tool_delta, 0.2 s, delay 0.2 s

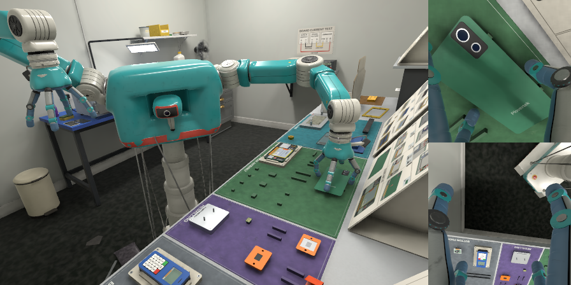R -398 159 606, 1 100 -1, 96 0 29, 126, tips 0 -73 123, 72 0 123, 0 72 123, -72 0 123. L 347 428 674, 0 100 0, 80 0 -60, 79, tips 0 46 123, 95 0 110, 0 -46 123, -96 0 109. Base. Camera 447, -3 39 92, 100 7 0

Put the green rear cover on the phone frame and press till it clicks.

R500500500 L500500500500500500475t500489500i502500498m500513500r500500500 B500500500
